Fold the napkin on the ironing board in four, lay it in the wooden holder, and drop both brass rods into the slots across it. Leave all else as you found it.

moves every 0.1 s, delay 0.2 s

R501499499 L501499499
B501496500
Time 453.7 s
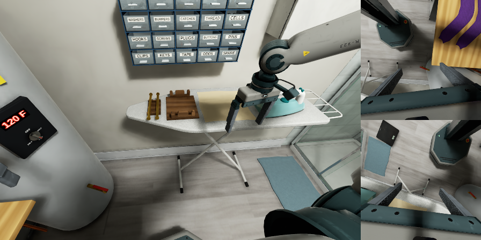C545 R560605346500600500404500471128e625496308 L386585280500600500404500471128e333537217

B504487500
B507474500
B511462500
B514452500
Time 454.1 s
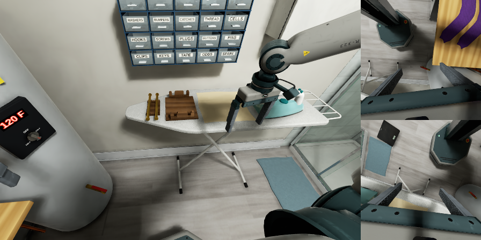C545 R561604346500600500404500471128e625496308 L386585280501600500404501471128e333537217

L504498501 B516445499
B516440499
R499499498 B517439500
B517441500
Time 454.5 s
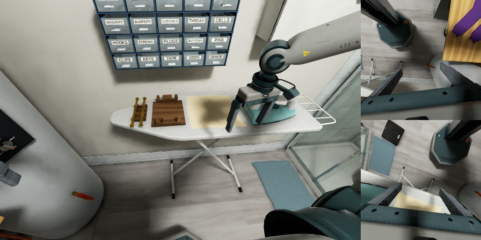C545 R561605346500600500404500471128e622496306 L386585280500600500404500471128e330536215

B515445500
B513452500
B511462500
B508474499
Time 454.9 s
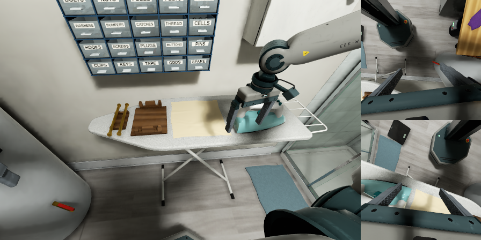C545 R560605346500600500404500471128e622496306 L386585280500600499404500471128e330537215

B504487499
hold
hold
hold
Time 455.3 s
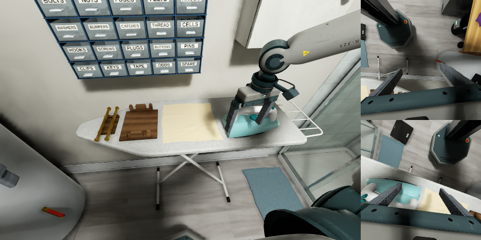C545 R560605345499600499404499471128e623496307 L385584279500600499404500471128e331537215

hold
hold
hold
hold
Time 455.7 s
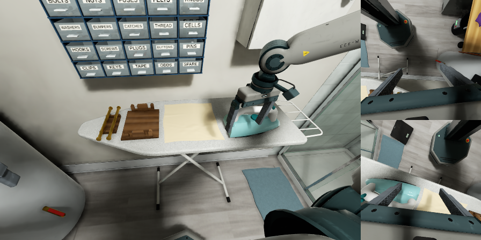C545 R560605346500600500404500471128e625496308 L386585280500600500404500471128e333537217

hold
hold
hold
hold
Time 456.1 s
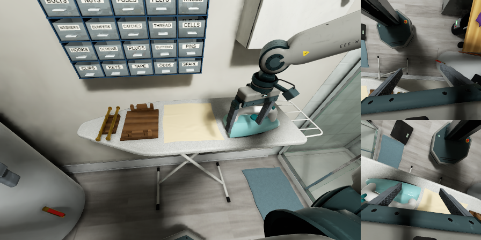C545 R560605346500600500404500471128e625496308 L386585280500600500404500471128e333537217

R499500502499504501460 L511503509500497500460
R496501505499510501460 L521506520499493499460
R493502510498516502460 L534511533499489498460
R491503513497522502460 L542514541498486497460
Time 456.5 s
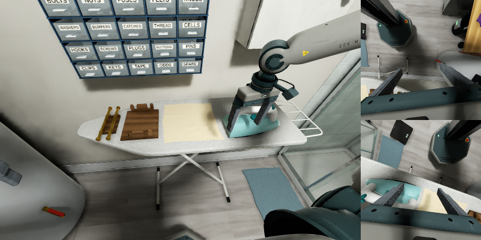C545 R560605346499600499404499473098e625496308 L387585281500600500405500469113e333537218

R490504515496525503467 L548516546498485497460e514483569
R489504516496527503500 L551516548498484497460e519483572
R489504516496527503500 L551516548499484497482
R489503516497527503500 L551516548499483497500
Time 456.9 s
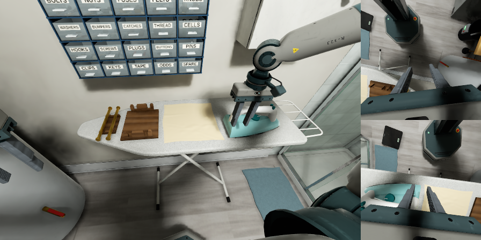C545 R557606350497600496400497497040e621495311 L401590294503600497411501455048e336532236

R489504515496527503500 L551516548499483497500
R488503516496528503500 L551516549499483496500e531498564
R488504516496528503500 L551517549499483496500e534499561
R488503516497528503500 L551517549499483496500
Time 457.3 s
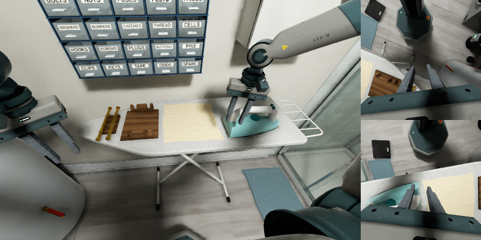C545 R553607356492599493404494527040e617495315 L417595310506600496421502439040e344528259

R488503516497527503500 L550516549499483497500
R488503515497527503500 L550516549499483497500
R488504516496527503500 L550516549499484497500e542506551
R488505516496528503500e490505513 L550516549499484497500
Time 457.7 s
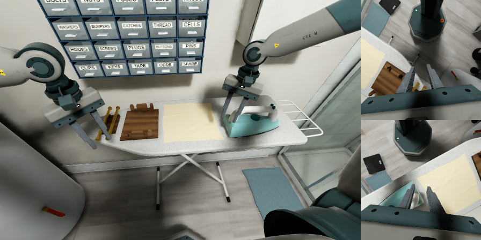C545 R550609361487599492418493556040e613495319 L434601326511599495434503425040e355528278

R487505517496528503500e494511514 L550516549500483497500
R487506517496527503500 L550516549500483497500
R487508517497526503500 L550516549500483496500
R487510517497525502500 L550516550499483496500
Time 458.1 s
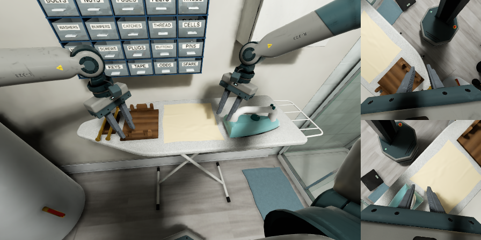C545 R546611367481598492439494579040e609496322 L450607342514599495449503414040e370530295

R487512517497523502500e489511516 L549516549499483496500
R487515518497522502500e492517517 L549516549499483497500
R488519518498519502500e492520518 L549516549500483497500
R488522518498517502500 L549516549500483497500
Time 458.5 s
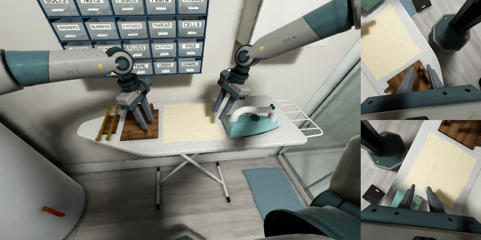C545 R542615373477597494464497593040e606499326 L467612358519598496466502406040e386535307

R488525517499513502500 L544519544500484497500
R488527517499511501500 L537523539499484497500
R488528517499509501500 L529529533499485497500
R489528517499509501500 L522534527499485497500
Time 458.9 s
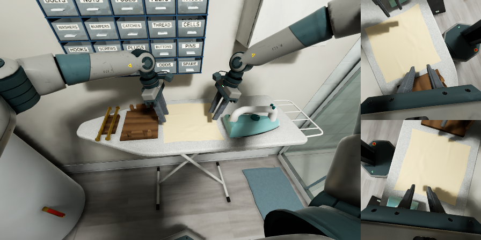C545 R538622379474596496482499598040e603504332 L482618373522598498484501401040e403540316

R490526515500508501500 L516536521500486498500
R492522512500506501500 L511534516500488498500
R495513508500504501500 L506524509501492499500
R497506503
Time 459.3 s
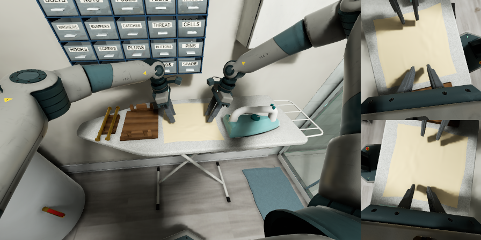C545 R535632385473596497492500600040e597510338 L490630382525597500501500400040e415549320

hold
hold
hold
hold
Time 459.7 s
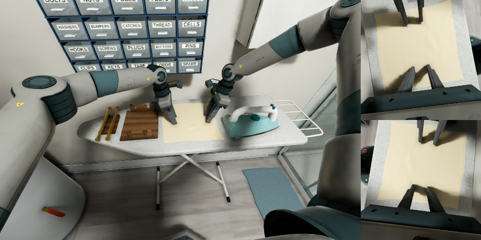C545 R534634387472596498494500600040e596513340 L491634384525597501506500400040e417553321

hold
hold
R499497498 L499498498
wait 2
R499498498
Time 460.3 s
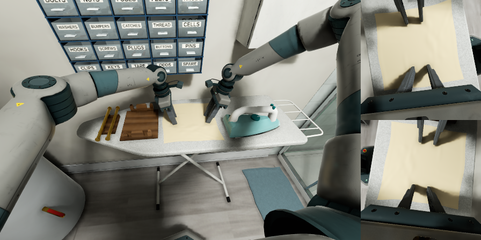C545 R534634387472596498494500600040e596513340 L491634384525597502506500400040e417553321

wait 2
R498500499 L499500499500500499500
R497503500501500499500 L499502500
R496505500 L499504501
R497507500 L499506501
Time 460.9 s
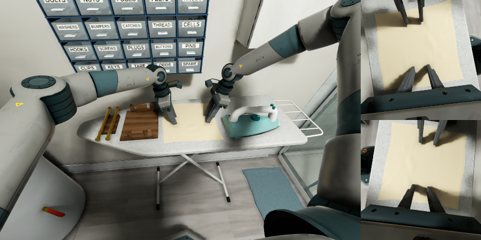C545 R533634387472596498494500600040e596513340 L491634384526597502506500400040e417553321

R497507500 L500506500
R498506500
R499504500 L500505500
R499503500 L499504500
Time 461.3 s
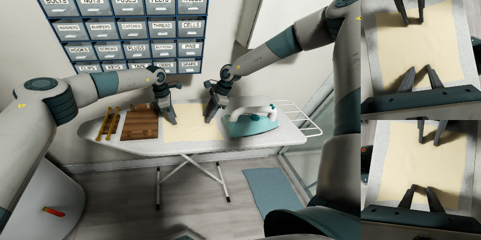C545 R533635388473596499494500600040e594513342 L491635385526596502506500400040e417554322

R499503499500500500492 L499503499499500500492
R499503498 L499503498
R499503497500500500490 L500503497500500500490
L500503496
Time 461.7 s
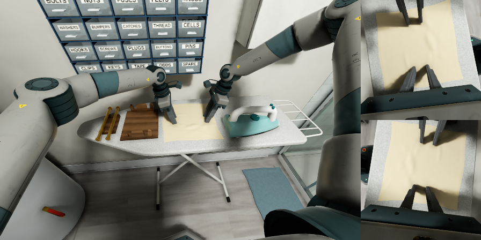C545 R533635388473596498494500600032e594513342 L491635385526597501506500400032e418555322

R500502496500500501492 L500502495500500500492
R500502495 L499502494
R500502495500500500494 L499503495499500500494
R500502494500500500500 L499503495
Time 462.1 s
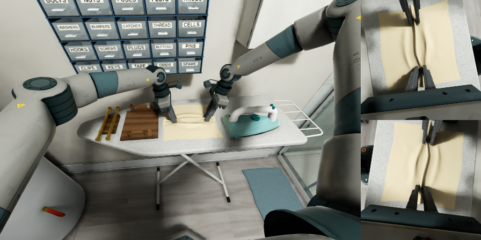C545 R533635387473596498494500600015e594512341 L491635384526596502506500400015e417554321

R500503495500500500495 L499502495500500500495
R500503494 L499502494
hold
hold
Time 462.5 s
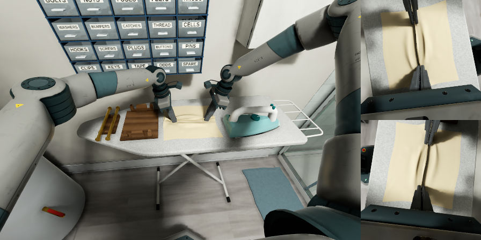C545 R533635386473596499494499600002e594512341 L491635384526596502506500400002e417554321

L499503496
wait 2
R501490491 L500490492
R501477486 L500477487
R501459480e515477481 L501458480
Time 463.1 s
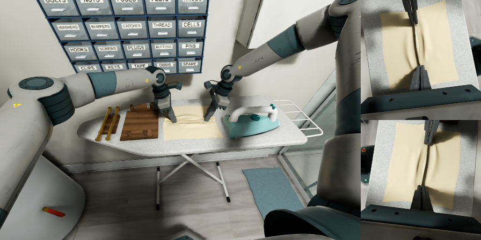C545 R533635386472596499494499600002e595512341 L491635383526596502506501400002e416554321

R501446474e522473474 L501445474
R502442465e530475469 L501442466
R502445458e532478467 L502445459
R503452451e529478466 L502452451499500500500
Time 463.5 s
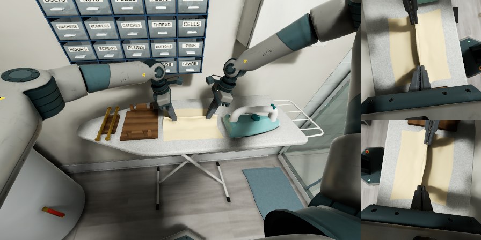C545 R533625380472596499494500600002e599505334 L491625378526596502506500400002e412546319

R503460445e524476465 L503458445
R503467440e520475465 L503466440
R503472438e518477465 L503472437
R503478443 L503478443
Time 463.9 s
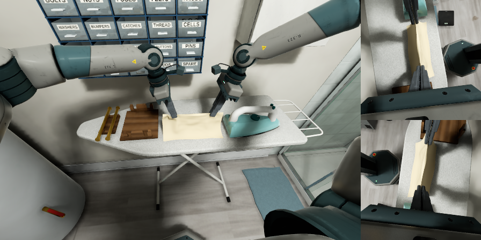C545 R534608366472596499494499600002e608496323 L492608364526597502506500400002e404534315

R503483453 L502483453
R502490470 L502489470
R501495485
hold
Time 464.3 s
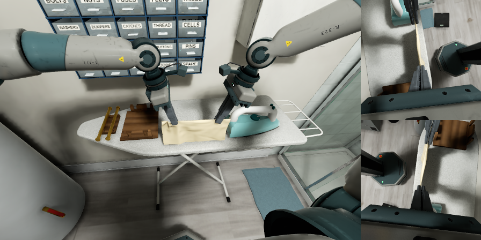C545 R535600348472596499494499600002e614489311 L493600346526597502506501400002e398525312

hold
R499499498
hold
hold
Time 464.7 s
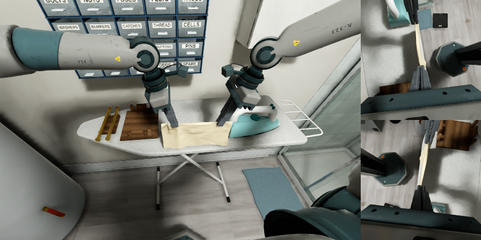C545 R535599344473596498494500600002e615488309 L494599342526597501506500400002e397524310

hold
L500500498
hold
hold
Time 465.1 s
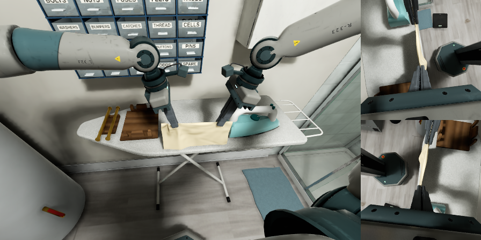C545 R535599344473596498494500600002e615488309 L494599342526597501506500400002e397524311

L499499498
hold
hold
hold
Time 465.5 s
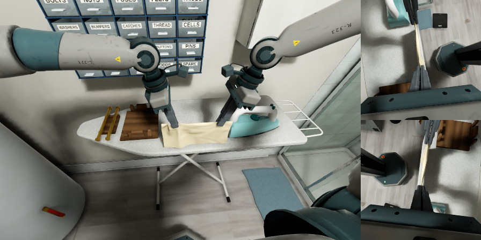C545 R535599344473596498494500600002e615488309 L494599342526597501506500400002e397524311

hold
hold
hold
hold
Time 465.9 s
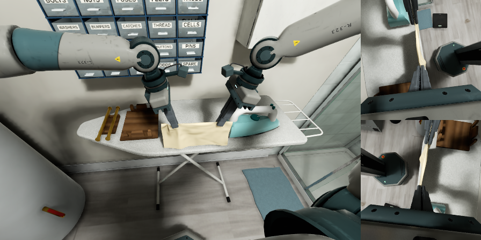C545 R535599344473596498494500600002e615488309 L494599342526597501506500400002e397524311

hold
hold
hold
hold
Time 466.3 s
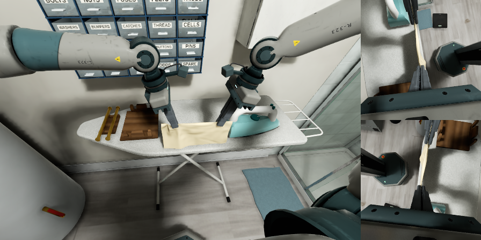C545 R535599344473596498494500600002e615488309 L494599342526597501506500400002e397524311

hold
hold
hold
hold
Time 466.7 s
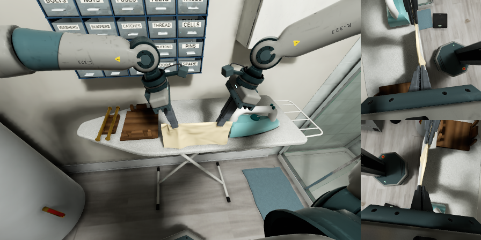C545 R535599344473596498494500600002e615488309 L494599342526597501506500400002e397524311

hold
hold
hold
hold
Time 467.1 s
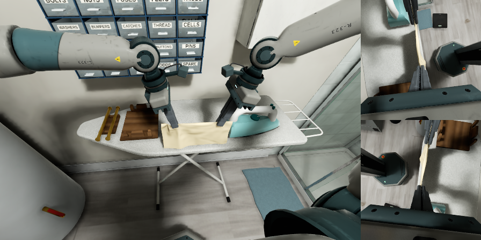C545 R535599344473596498494500600002e615488309 L494599342526597501506500400002e397524311

hold
hold
hold
hold
hold
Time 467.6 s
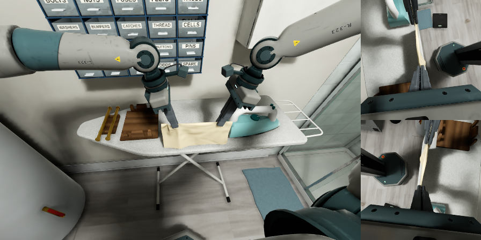C545 R535599344473596498494500600002e615488309 L494599342526597501506500400002e397524311

R499505508 L499505507
R498511518 L498512517
R497520527 L497521527
R497526533 L497527533
